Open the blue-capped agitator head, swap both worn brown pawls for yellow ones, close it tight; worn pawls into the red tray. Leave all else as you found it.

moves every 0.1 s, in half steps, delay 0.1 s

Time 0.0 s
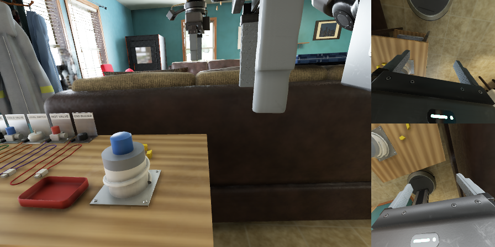C520 R512503413500600500519500598110e566420440 L519510296500600500481500402110e504427237

hold
B500500497
B500500488
B500500474
R502500502 B500500461
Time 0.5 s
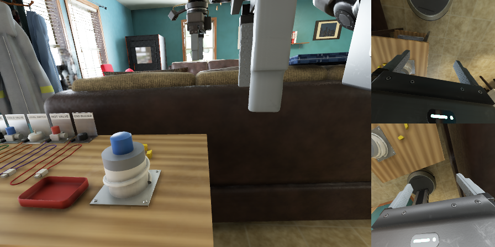C520 R515502416500600500522500598110e571420441 L519511299500600500478500402110e502427241

R503500505 B500500450
R503500505 L501500504 B500500440
R504500503 B500500433
B500500427
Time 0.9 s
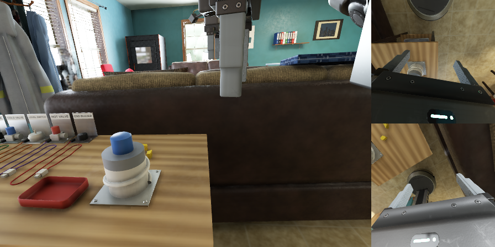C520 R535503432500600500538500592110e594420447 L519511316500600500462500408110e492427262

L502498500 B500500424
B500500422
B500500422
L500500500 B500500425
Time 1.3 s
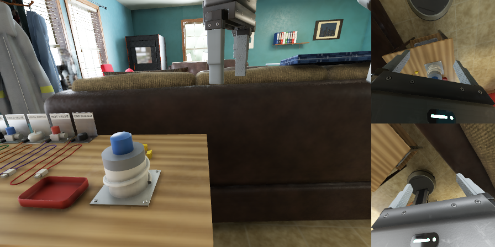C520 R566503448500600500558500581110e627420448 L523510338500600500442500419110e485427291

B500500430
B500500436
B500500445
B500500455
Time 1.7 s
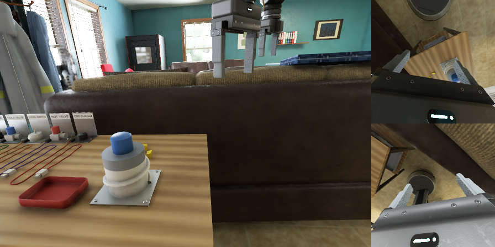C520 R593503454500600500573500569110e653420444 L530510355500600500427500431110e484427316

B500500467
R496498497 L498500498 B500500480
hold
R494500499 L497500495
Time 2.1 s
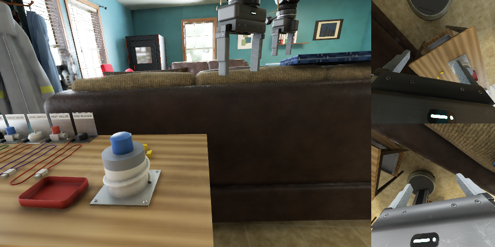C520 R603502456500600500577500564110e662420441 L534510360500600500423500436110e485427325

R496500499
hold
hold
L498500500500498500460
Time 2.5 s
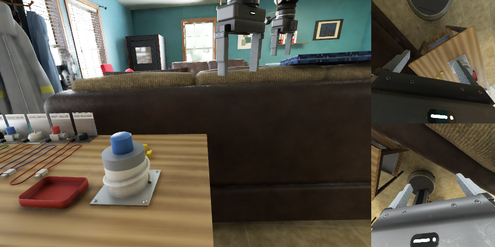C520 R602503455500600500577500564110e661420441 L533511360500600500423500436110e485427324

L484506497500494500500e494494485
L463514494500486500500e491488470
L435522491500476500500e482486452
L413530489500468500500e465506443
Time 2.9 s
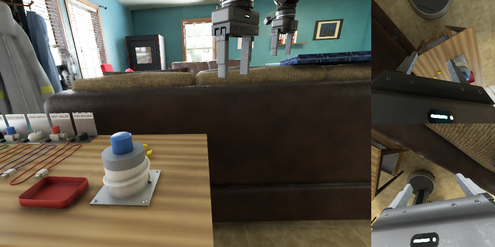C520 R602503456500600500577500564110e661420441 L527513359500600500429500429070e483425319

L393536488502460500500e452530437
L381542484500456500500e448542434
L375544483500452500500e458530434
L375544485500452500500e466528439
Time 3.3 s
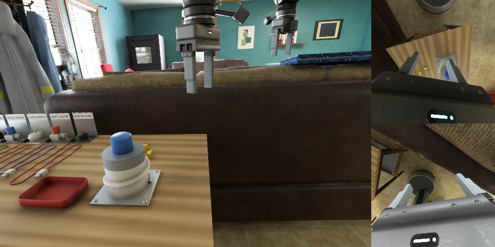C520 R602503455500600500577500564110e661420441 L504521356501600500453500412070e473431306

L375542485502452502500e467534444
L377542485500454502500
L383540484500456502500
L391538487500458502500
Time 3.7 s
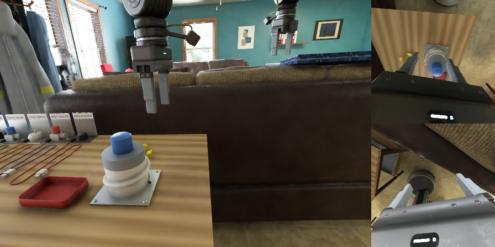C520 R602503455500600500577500564110e661420441 L480529352501600500483500402070e467439296

L409532489500466502500
L428524492500474502500
L452516496502480502500
L470508497502488502500
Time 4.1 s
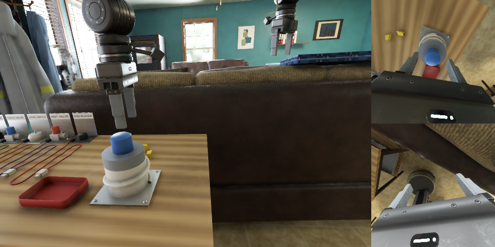C520 R602503455500600500577500564110e661420441 L464535350500600500503500400070e465444293

L486504500500494500500
L494502501500498500500
hold
hold
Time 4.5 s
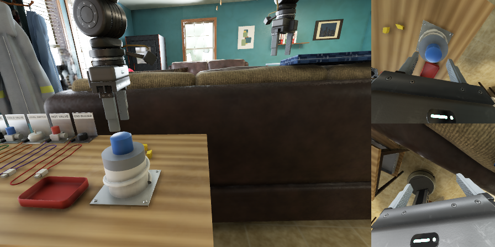C520 R602503455500600500577500564110e661420441 L462536350500600500505500400070e465445293

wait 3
L498514498
L495530495
L495546495
L496550497
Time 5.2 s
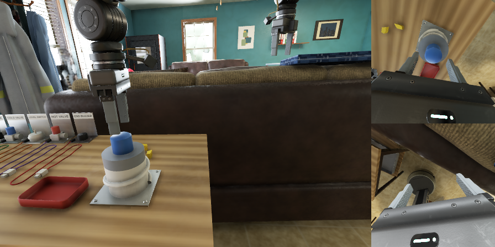C520 R602503455500600500577500564110e661420441 L462539350500600500505500400070e464448293

L498548498
L500540500e498516512
L500528500e499510508
L502516500
